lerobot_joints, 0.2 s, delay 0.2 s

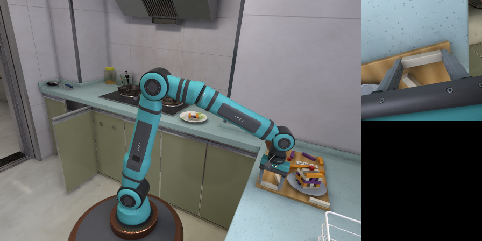R joints 77 7 106 0 68 -71, 200 -626 413, 0 0 -100, 11 99 0, 71. Base. Camera -697 -561 1030, 85 36 -39, 41 -91 6
{"j1.pos": 77.4, "j2.pos": 6.7, "j3.pos": 105.6, "j4.pos": -0.1, "j5.pos": 67.5, "j6.pos": -70.9, "grip.pos": 65, "forward.pos": 0.0, "left.pos": 0.0, "turn_left.pos": 0.0}

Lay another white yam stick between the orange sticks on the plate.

{"j1.pos": 77.5, "j2.pos": 6.0, "j3.pos": 103.7, "j4.pos": -0.1, "j5.pos": 70.3, "j6.pos": -71.0, "grip.pos": 63, "forward.pos": -0.1, "left.pos": 0.0, "turn_left.pos": 0.0}
